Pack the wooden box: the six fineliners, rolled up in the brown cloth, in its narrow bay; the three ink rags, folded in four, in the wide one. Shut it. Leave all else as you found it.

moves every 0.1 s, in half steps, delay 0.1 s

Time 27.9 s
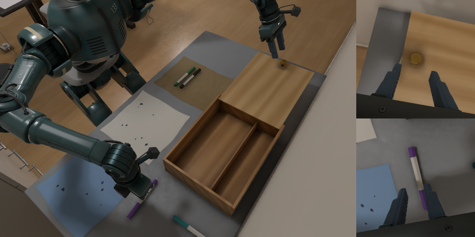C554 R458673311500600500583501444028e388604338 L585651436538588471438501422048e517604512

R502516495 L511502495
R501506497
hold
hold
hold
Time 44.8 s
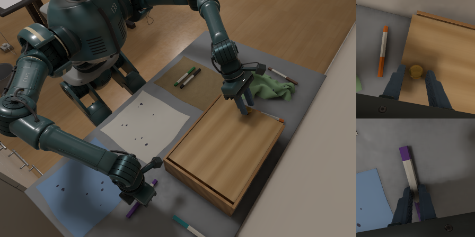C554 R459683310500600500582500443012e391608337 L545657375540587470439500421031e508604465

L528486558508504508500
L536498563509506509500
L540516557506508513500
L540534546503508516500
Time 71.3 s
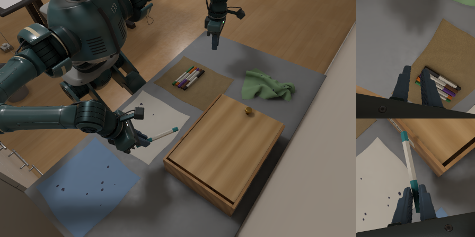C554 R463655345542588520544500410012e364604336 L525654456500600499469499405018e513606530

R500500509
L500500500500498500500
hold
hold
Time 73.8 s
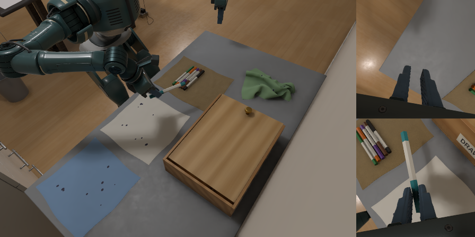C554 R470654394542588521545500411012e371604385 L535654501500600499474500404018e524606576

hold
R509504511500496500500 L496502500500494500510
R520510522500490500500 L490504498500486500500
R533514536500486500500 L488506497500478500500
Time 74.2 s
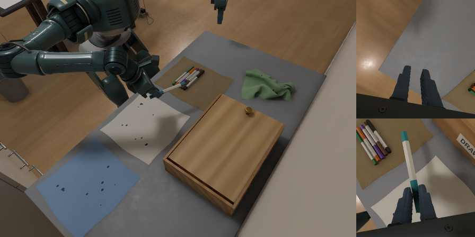C554 R471655394541588521546500411012e372604384 L534654501500600499475500403019e524606575

R540518546500482500500 L482508495500472500500
R543520549500480500500 L480508494500470500500
R543520549500480500500 L480508494500468500500
R543520549500480500500 L481508496500468500500
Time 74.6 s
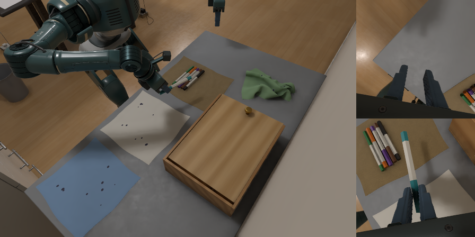C554 R479659403538589527557500418012e382604384 L531656500501600500494500400028e524606575

R543518549501480497500e560500506 L481508496500470500500
R542520551501482497500 L480508494500470500500
R536522552500482500500 L480506494501468502500
R526526554500486500500 L481506496501468502500
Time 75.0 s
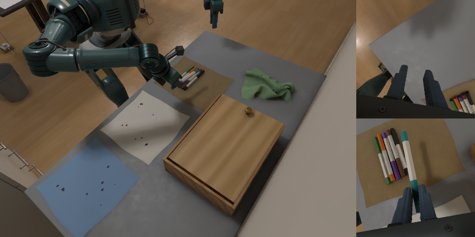C554 R488663414534588532568500427012e395604385 L526657499501600500518500402028e524605574

R517528558500490500500 L481508496500470500500
R510532561500492500500 L481508496500470500500
R507532556499492498500 L481508496500470500500
R505536541500494500500 L482506495500472500500e499490494
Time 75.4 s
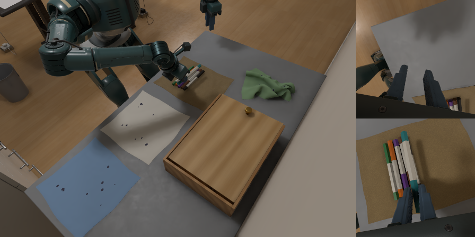C554 R492669427531589535575500433012e404606387 L522659498500600500540500408028e525605573

R503536523500496500500 L485504496500476500500
R500532509 L489502496500482500500
R499526503 L492504497500488500500
R500514500
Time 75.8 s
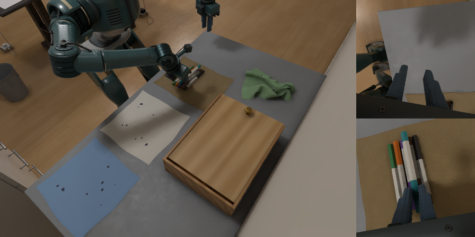C554 R493677433530589536577500436012e407609388 L519660497500600500556500417028e525604572

hold
hold
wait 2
R500498500500500500510
R500500500500500500506
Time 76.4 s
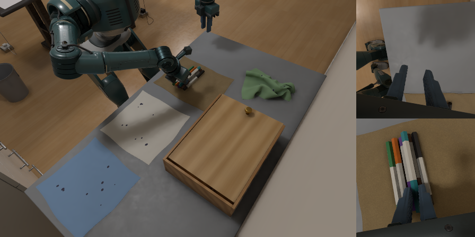C554 R493678433530588536577500436012e408610388 L518660497500600500558500419028e525604572

R500500500
hold
hold
hold
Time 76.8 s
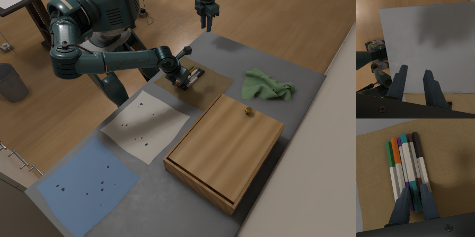C554 R493678433530588536577500436018e408610388 L518660497500600500558500419028e525604572

hold
R496478495500500500512e494484501 L497500497500498500500
R493456490500502500500e484474498 L496502495
R489450485500510504500e479470498 L492502492500498500500
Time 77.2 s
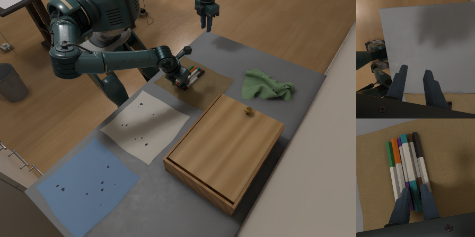C554 R493677433530588536577500436019e407609388 L518660497500600500559500419028e525604571

R486458484499518507500e480470500 L489504490500496500500
R485472487499526512500e486468504 L488506488500496500500
R486486489499534513500 L489504490500496500500
R486494489499536513500 L491504489498496501500
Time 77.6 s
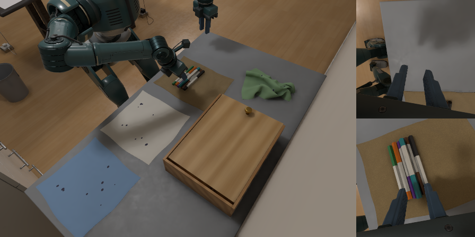C554 R490668429530590531568503427030e403602388 L516661495500600500561500420028e525604569

R486494489498536514500 L490504487498496501500
R486494489498536514500 L488506488500496500500
R487494490498536514500 L489506490500496500500
R485494491498534514500 L489504490500496500500
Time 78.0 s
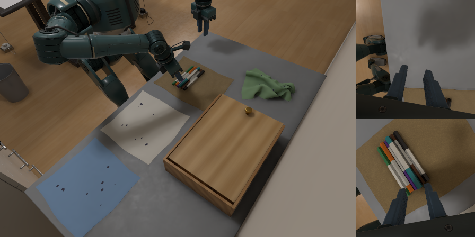C554 R487666427528593522545508411030e402597389 L514662492500600500563500422028e526603566

R484494489498534514500 L491504489500496500500
R484494489498536514500 L491504489500496500500
R486494489498536514500e506474513 L491504489500496500500
R484494489498536514500e506472515 L488504488500496500500
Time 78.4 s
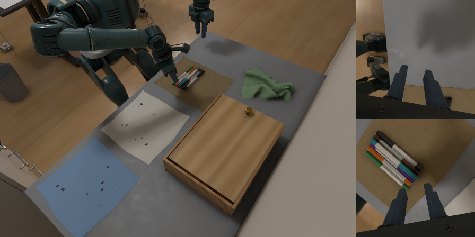C554 R484665425523596514519510402030e403592391 L512663490500600500565500424028e526603563

R485494491499536513500e506476513 L488506488500496500500
R487496495500536511500 L489506490500496500500
R488500499500536509500 L491504489500496500500
R488502503500536509500 L491504489500496500500
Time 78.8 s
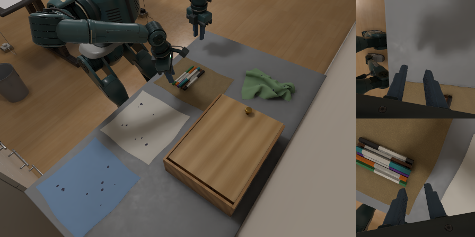C554 R481664423517598508491509401030e404586394 L509664487500600500568500426028e527603560

R491502504501538508500 L491504489500496500500
R491504504501538506500 L489504490500496500500
R489504505501536506500 L488504488500496500500
R489502505501536506500 L488506488500496500500
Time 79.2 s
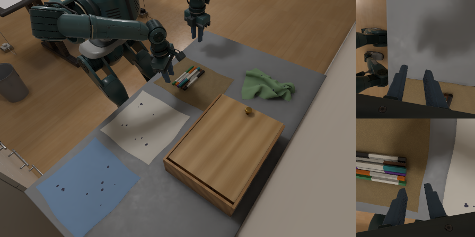C554 R478665423513599504463508407030e405583396 L507665485500600500570500428028e527602557

R490502502501538508500 L491506489500496500500
R490504502501538506500e504498505 L491504489500496500500
R489504505501538506500e503502501 L489504490498496501500
R489502505501538506500 L488504488498496501500
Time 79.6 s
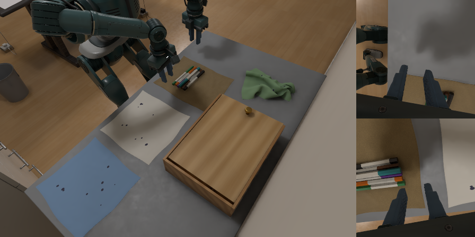C554 R476665424509600502439507421030e406582398 L505666483500600500572500431028e527602553

R489502505501538506500 L489504490500496500500
R489504505501536506500 L491504489500496500500
R489504505501536508500e504502500 L491506489500496500500
R489502505501538508500e504510494 L491506489
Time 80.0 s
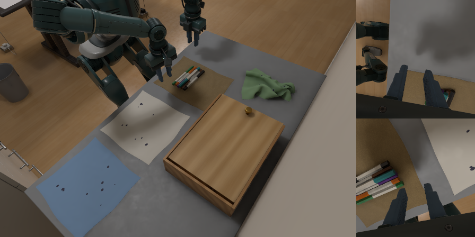C554 R474666425505600500419504442030e407580399 L502667480500600500574500433028e528602550

R491502504501538506500e503506497 L489506490500496500500
R492504506500536504500e502496504 L489506490
R491506509501538502500e501490508 L489506490500498500500
R493504510500538500500e500494504 L491506489500498500500
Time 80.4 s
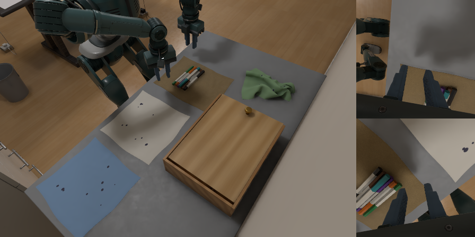C554 R471667426500600500406500467030e408581399 L500668478500600500576500435028e528602547

R493504510500538500500e499508494 L491506489
R493504510501538502500e499508494 L491508489500498500500
R495504509500538500500 L491508489
R496504511500538500500 L491508489
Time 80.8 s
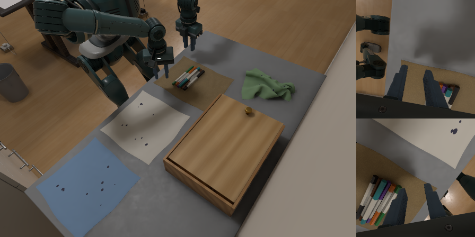C554 R470668428500600500400500496030e407581398 L498670475500600500577500436028e527603543

R493506510500538500500 L491506491
R493506510501538502500 L491508491
R493504510501538502500 L491508489
R493504510500538500500 L491508489
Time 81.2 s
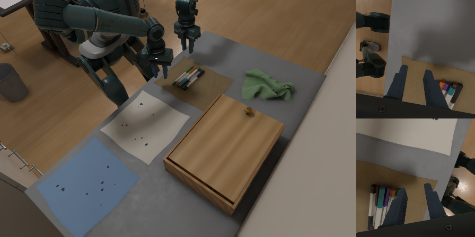C554 R469669430500600501403500524030e408579400 L496671473500600500577500436028e527603540

R493504510500538500500 L491508491
R494504511500538500500 L491508491
R497506512500536500500 L491508489
R500514515500528500500 L491508491
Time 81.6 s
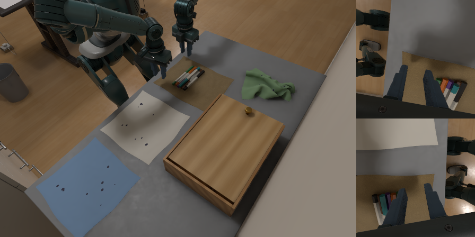C554 R467670432500600501414500551030e409577402 L494673471500600500577500436028e527604537

R504520520500520500500 L492506492
R508526523 L496504495
R509526520500502500500 L497504497
R506516513
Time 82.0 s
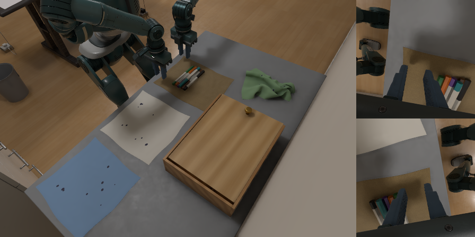C554 R468674436500600500423500564030e413576405 L493675469500600500577500436028e527604534

hold
R501500502500500500500
R500500500
R500502500
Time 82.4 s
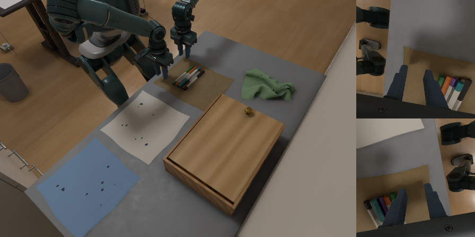C554 R469676438500600500423500564030e416577406 L492675469500600500577500436028e527605534

R498506501 L500506500
R498512501 L498512501e498498496
R496516502 L498518501e498496496
R497520503 L498518501e498492495
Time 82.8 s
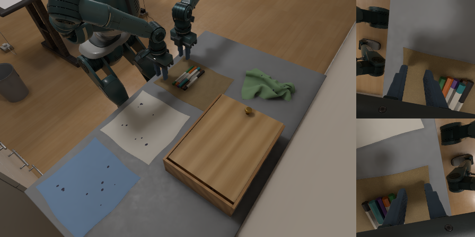C554 R469677438500600500423500564030e416577406 L492677469500600500577500436028e526605534

R497520503 L497520503e494482492
R497520503 L497520503e491472491
R497516503498500501500 L499516503e489472490
R499512503 L500512500e491478491
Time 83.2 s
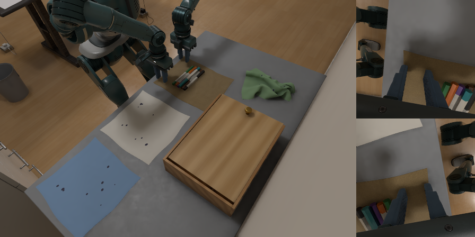C554 R468682439500600500423500564030e419579406 L492681470500600500577500436028e525601532

hold
hold
hold
R500502500
R500504500 L501502502
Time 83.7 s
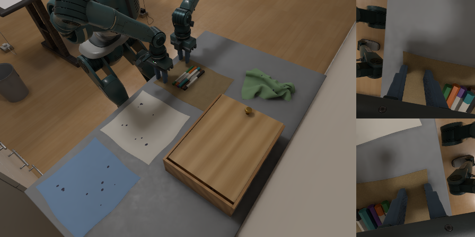C554 R468683439500600500423500564030e420579407 L492682470500600500577500436028e524598531

R500504500 L501504502
R500504500 L500506500
R500506500 L500506500
R500506500 L500506500
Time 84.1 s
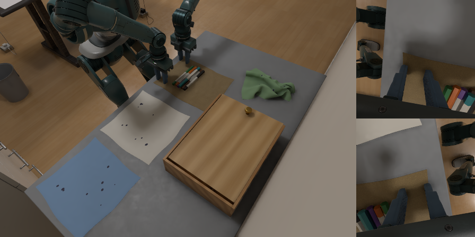C554 R468684439500600500423500564030e420579407 L492683470500600500577500436028e524599531

R500508500
hold
R500506500
hold
hold
R500504500
L500504500
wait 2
R500504500500500500490 L500504500500500500490
R500504500500500500490 L500504500500500500490
R500506500500500500490 L500506500500500500490
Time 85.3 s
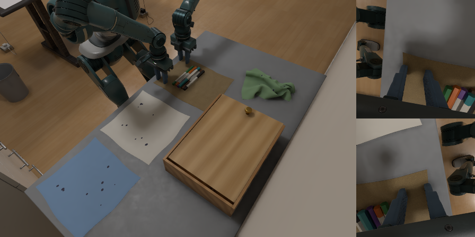C554 R468684439500600499423500564030e420580407 L492683470500600500577500436027e524599531

R499506498500500500490 L500506500500500500491
R499506498500500500490 L500504500500500500491
R499504498500500500494 L500506500500500500495
R500506500500500500495
